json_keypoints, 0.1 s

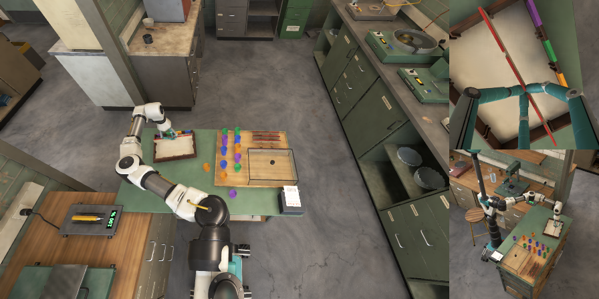R 352 -764 65, -6 -9 -99, -72 -69 11, 0, tips 0 -4 198, 7 5 199, -5 2 199. Base. Head -88 58. Camera -16 -80 1051, 2 -52 -85, -100 -3 0
{"arm": {"points": [359.9, -753.6, 184.2, 359.5, -757.3, 63.8, 345.1, -771.0, 65.9], "thumb": [0.0, -4.0, 197.9], "index": [6.7, 4.5, 199.0], "middle": [-4.6, 2.4, 198.7]}, "base": [0.0, 0.0, 0.000], "head": [-1.537, 1.013]}

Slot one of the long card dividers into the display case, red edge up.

{"arm": {"points": [360.0, -754.0, 177.5, 365.1, -752.6, 56.3, 340.0, -776.6, 60.0], "thumb": [0.0, 9.7, 192.0], "index": [-13.0, -7.5, 189.6], "middle": [13.6, -7.8, 189.8]}, "base": [0.0, 0.1, 0.000], "head": [-1.536, 1.013]}
